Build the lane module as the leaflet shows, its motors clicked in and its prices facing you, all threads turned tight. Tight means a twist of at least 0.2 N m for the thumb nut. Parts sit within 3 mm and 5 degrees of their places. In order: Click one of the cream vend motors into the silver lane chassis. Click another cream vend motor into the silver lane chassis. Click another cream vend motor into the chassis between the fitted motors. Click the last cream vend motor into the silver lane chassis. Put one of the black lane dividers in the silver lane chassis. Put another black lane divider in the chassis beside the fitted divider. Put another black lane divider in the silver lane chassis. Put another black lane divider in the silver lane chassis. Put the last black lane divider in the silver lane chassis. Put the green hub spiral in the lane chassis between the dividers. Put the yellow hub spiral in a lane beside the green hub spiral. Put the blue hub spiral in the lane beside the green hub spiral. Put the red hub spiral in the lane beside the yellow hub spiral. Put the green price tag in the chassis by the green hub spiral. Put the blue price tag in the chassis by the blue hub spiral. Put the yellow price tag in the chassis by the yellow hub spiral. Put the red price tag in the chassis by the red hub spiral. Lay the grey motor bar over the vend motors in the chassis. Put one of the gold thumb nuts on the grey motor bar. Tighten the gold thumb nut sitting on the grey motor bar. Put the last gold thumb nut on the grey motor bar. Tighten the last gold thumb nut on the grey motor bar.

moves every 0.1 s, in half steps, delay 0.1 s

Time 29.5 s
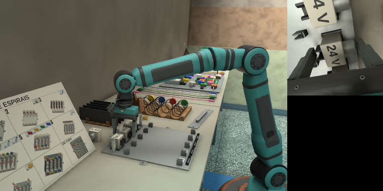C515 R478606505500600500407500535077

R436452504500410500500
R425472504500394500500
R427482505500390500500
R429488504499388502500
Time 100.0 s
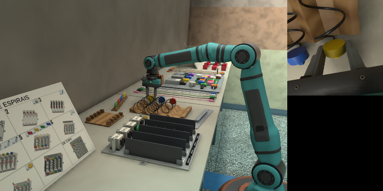C515 R512608643500600500408500539038

R502480496500500500490
R502452496500500500490
R498422478500500500490
R495408448
R488416413
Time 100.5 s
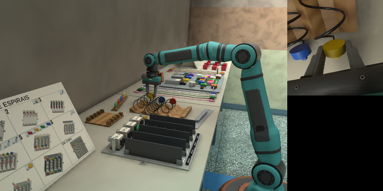C515 R512602643500600499408500539038

R483434387
R480456375
R478472368
R480482364500496500500
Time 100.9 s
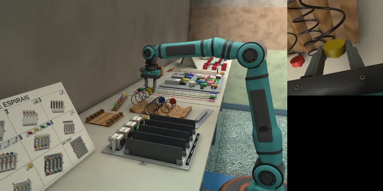C515 R509590626500600500408500540038

R480488364500492500500
R480490364499482502500
R480492364497470501500
R480492364497456501500
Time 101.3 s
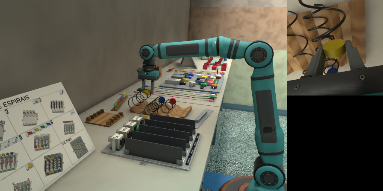C515 R505588603500600501407500536038

R480492364498448499500
R480492364500442500500
R480492364500438500500
R480492364497434501500
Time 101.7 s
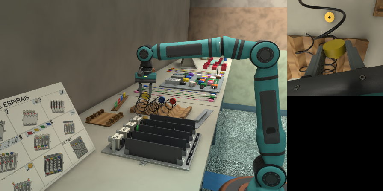C515 R501587580501600500400501508038

R480492364497432501500
R480492364497430501500
R480492364498430499500
R479492366498430499500
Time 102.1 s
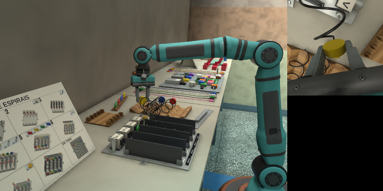C515 R497586557500600500405500468038

R479494366498432499500
R479492366497434501500
R479492366497436501500
R479494366497438501500
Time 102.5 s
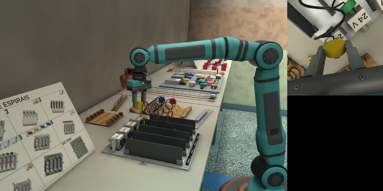C515 R493585534501600501426501433038

R479496366497442501500
R482502376499450502500
R484510396500460500500
R488514428498474499500
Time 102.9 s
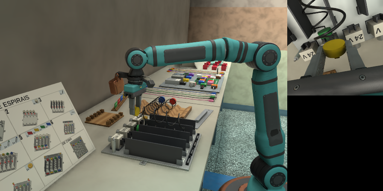C515 R489585511500600500453500411038

R494510463498486499500
hold
R502498501
hold
